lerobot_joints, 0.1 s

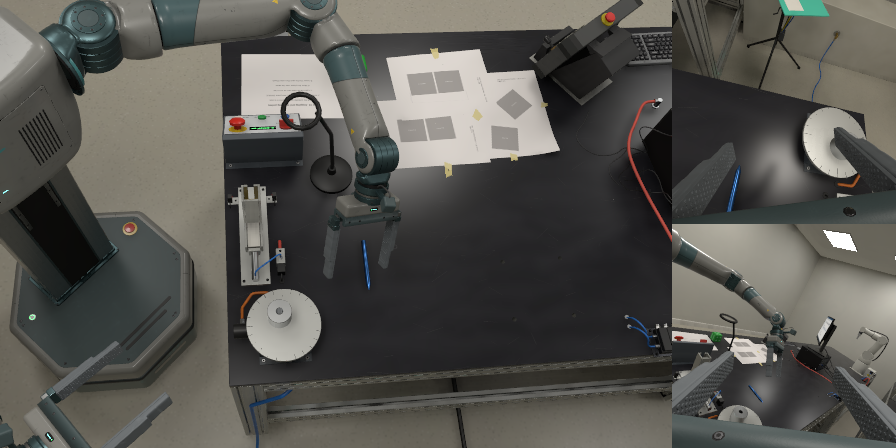R joints 39 22 5 105 -74 89 -54, 593 -147 452, 9 99 -7, 95 -6 31, 128. L joints 82 60 -94 91 -72 48 -4, 693 325 197, 31 -51 -80, -48 -81 33, 128. Torso joints 792. Camera 935 -182 1573, -22 36 -90, 77 64 7
{"right_j1.pos": 38.8, "right_j2.pos": 21.6, "right_j3.pos": 4.5, "right_j4.pos": 104.7, "right_j5.pos": -74.4, "right_j6.pos": 89.1, "right_j7.pos": -54.0, "right_grip.pos": 100, "left_j1.pos": 82.5, "left_j2.pos": 60.4, "left_j3.pos": -94.3, "left_j4.pos": 90.7, "left_j5.pos": -72.3, "left_j6.pos": 48.0, "left_j7.pos": -4.5, "left_grip.pos": 100, "t1.pos": 791.8}

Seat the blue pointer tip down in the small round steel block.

{"right_j1.pos": 38.6, "right_j2.pos": 21.6, "right_j3.pos": 4.6, "right_j4.pos": 104.8, "right_j5.pos": -74.3, "right_j6.pos": 89.1, "right_j7.pos": -54.1, "right_grip.pos": 100, "left_j1.pos": 85.6, "left_j2.pos": 59.5, "left_j3.pos": -103.1, "left_j4.pos": 89.4, "left_j5.pos": -72.7, "left_j6.pos": 45.3, "left_j7.pos": -11.4, "left_grip.pos": 100, "t1.pos": 793.0}
